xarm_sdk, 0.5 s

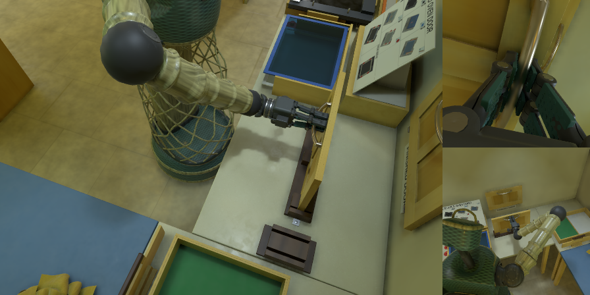R 765 -77 237, 91 41 2, -2 -1 100, 10. Camera 952 -695 1003, -37 38 -85, 71 70 0
arm.set_servo_cartesian([765.0, -76.6, 237.5, 88.8, 0.1, 114.4])
arm.set_gripper_position(77)

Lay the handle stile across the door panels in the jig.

arm.set_servo_cartesian([765.2, -77.0, 234.2, 89.3, 0.2, 114.5])
arm.set_gripper_position(230)
